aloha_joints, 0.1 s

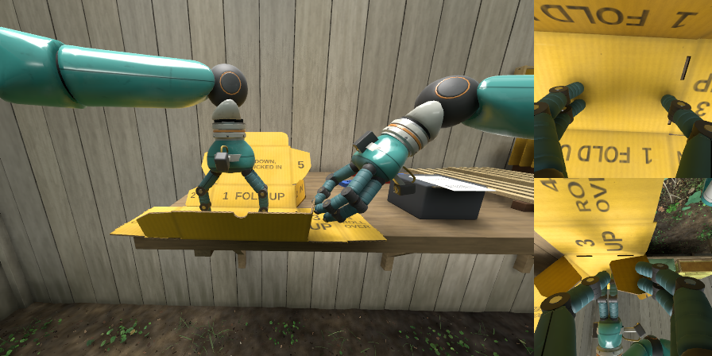R joints 66 59 -38 105 100 -65 -135, 493 -79 54, 1 71 -71, -100 -2 -4, 32, tips 0 -24 145, 12 23 146, -12 26 147. L joints 95 46 -66 91 82 -91 -24, 526 90 18, 0 -1 -100, -1 100 -1, 94, tips 0 56 145, 12 -55 146, -12 -55 146. Torso joints 413. Base. Head 3 14. Camera 191 5 174, 97 5 -24, 5 -100 0
[1.659, 0.802, -1.153, 1.596, 1.434, -1.582, -0.421, 0.75, 0.000, 0.056, 0.145, 0.012, -0.055, 0.146, -0.012, -0.055, 0.146, 1.151, 1.033, -0.666, 1.828, 1.748, -1.129, -2.357, 0.25, 0.000, -0.024, 0.145, 0.012, 0.023, 0.146, -0.012, 0.026, 0.147, 0.413, 0.000, 0.000, 0.000, 0.054, 0.240]

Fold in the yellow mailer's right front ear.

[1.637, 0.798, -1.165, 1.592, 1.415, -1.555, -0.429, 0.74, 0.000, 0.054, 0.146, 0.012, -0.059, 0.147, -0.012, -0.055, 0.147, 1.255, 0.919, -0.719, 1.696, 1.785, -1.216, -2.283, 0.24, 0.000, -0.024, 0.145, 0.012, 0.023, 0.146, -0.012, 0.022, 0.147, 0.412, 0.000, 0.000, 0.000, 0.054, 0.240]
